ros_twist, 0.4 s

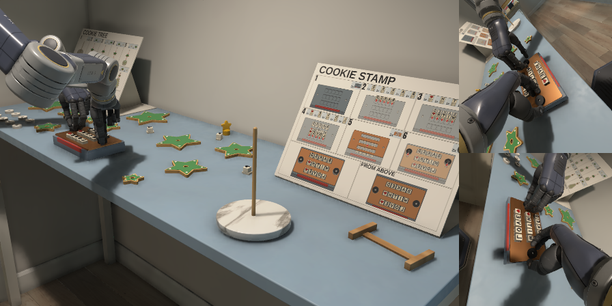R 447 -137 53, 0 -1 -100, 48 88 -1, 30, tips 15 24 124, 24 69 125, 7 69 126, -10 39 64, -22 39 58. L 446 24 55, -1 0 -100, -3 100 0, 28, tips 15 -25 124, 24 -68 125, 7 -69 125, -10 -39 64, -22 -39 57. Base. Camera -175 -1306 473, 64 68 -34, 73 -69 0

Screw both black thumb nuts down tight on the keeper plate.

right_twist: {linear: {x: -0.001, y: 0.001, z: 0.000}, angular: {x: 0.03, y: 0.00, z: 1.87}}
right_gripper: {position: 0.029}
right_thumb: {thumb_x: 0.000, thumb_y: 0.000, thumb_z: 0.000}
right_index: {index_x: 0.000, index_y: 0.000, index_z: 0.000}
right_middle: {middle_x: 0.000, middle_y: 0.000, middle_z: 0.000}
right_ring: {ring_x: 0.000, ring_y: 0.002, ring_z: 0.003}
right_little: {little_x: 0.002, little_y: 0.001, little_z: 0.004}
left_twist: {linear: {x: -0.001, y: -0.001, z: -0.002}, angular: {x: -0.01, y: 0.00, z: 1.87}}
left_gripper: {position: 0.028}
left_thumb: {thumb_x: 0.000, thumb_y: 0.000, thumb_z: 0.000}
left_index: {index_x: 0.000, index_y: 0.000, index_z: 0.000}
left_middle: {middle_x: 0.000, middle_y: 0.000, middle_z: 0.000}
left_ring: {ring_x: 0.000, ring_y: -0.002, ring_z: 0.003}
left_little: {little_x: 0.000, little_y: 0.001, little_z: 0.006}
cmd_vel: {linear: {x: 0.000, y: 0.000}, angular: {z: 0.000}}
